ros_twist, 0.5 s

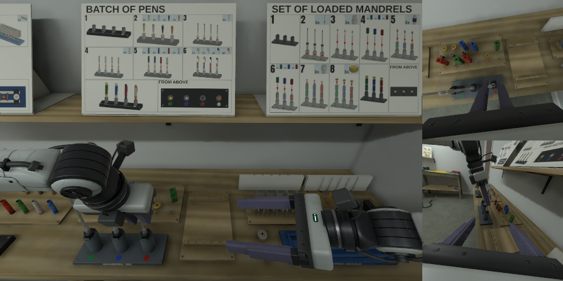R 422 -35 1000, 23 91 -34, 97 -24 0, 100. L 446 203 959, 38 2 -93, 6 -100 0, 23. Base. Head 4 31. Camera 160 7 1368, 85 6 -52, 7 -100 0

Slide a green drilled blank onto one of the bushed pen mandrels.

right_twist: {linear: {x: 0.000, y: 0.000, z: 0.000}, angular: {x: 0.00, y: 0.00, z: 0.00}}
right_gripper: {position: 0.100}
left_twist: {linear: {x: 0.001, y: 0.000, z: 0.195}, angular: {x: 0.01, y: -0.01, z: 0.00}}
left_gripper: {position: 0.034}
cmd_vel: {linear: {x: 0.000, y: 0.000}, angular: {z: 0.000}}
head: {pan: 0.00, tilt: 0.00}
